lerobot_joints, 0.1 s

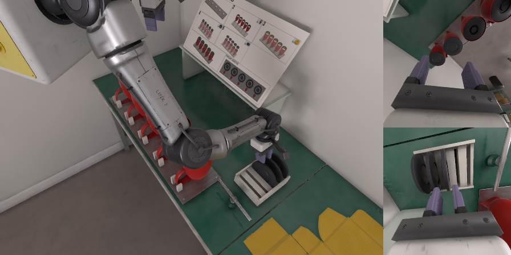R joints -15 32 25 76 21 -77 93, 227 -650 929, -12 -21 -97, -87 50 0, 24. L joints 94 -2 -107 94 94 -72 -169, 422 -119 1252, 0 0 -100, -99 -12 0, 71. Torso joints 644. Base. Camera -322 -588 1691, 58 25 -78, 40 -92 0
{"right_j1.pos": -15.1, "right_j2.pos": 31.8, "right_j3.pos": 25.3, "right_j4.pos": 75.5, "right_j5.pos": 21.4, "right_j6.pos": -77.5, "right_j7.pos": 93.2, "right_grip.pos": 25, "left_j1.pos": 94.4, "left_j2.pos": -1.7, "left_j3.pos": -107.2, "left_j4.pos": 93.6, "left_j5.pos": 93.5, "left_j6.pos": -72.4, "left_j7.pos": -168.9, "left_grip.pos": 76, "t1.pos": 644.0, "forward.pos": 0.0, "left.pos": 0.0, "turn_left.pos": 0.0}

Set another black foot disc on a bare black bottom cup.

{"right_j1.pos": -14.7, "right_j2.pos": 31.9, "right_j3.pos": 25.3, "right_j4.pos": 74.8, "right_j5.pos": 20.5, "right_j6.pos": -77.4, "right_j7.pos": 93.9, "right_grip.pos": 25, "left_j1.pos": 94.4, "left_j2.pos": -1.7, "left_j3.pos": -107.2, "left_j4.pos": 93.6, "left_j5.pos": 93.5, "left_j6.pos": -72.4, "left_j7.pos": -168.9, "left_grip.pos": 76, "t1.pos": 643.9, "forward.pos": 0.0, "left.pos": 0.0, "turn_left.pos": 0.0}
